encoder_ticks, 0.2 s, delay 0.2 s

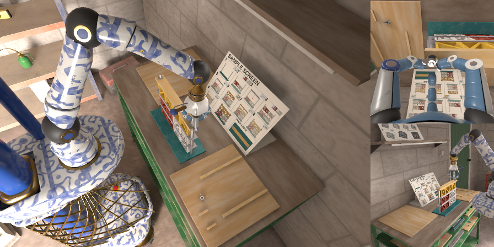R joints -13 28 -37 101 19 58 -92, 497 -126 252, 0 -1 -100, 50 87 -1, 26, tips 0 -21 133, 19 10 133, -18 10 133. Torso joints 583. Base. Camera 202 -577 992, 28 51 -81, 88 -48 0
1899,2365,1623,3199,2262,2703,1006,26,0,-21,133,19,10,133,-18,10,133,583,0,0,2048

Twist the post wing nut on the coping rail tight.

1811,2409,1479,3205,2355,2724,1529,26,0,-21,133,18,11,133,-18,11,133,584,0,0,2048
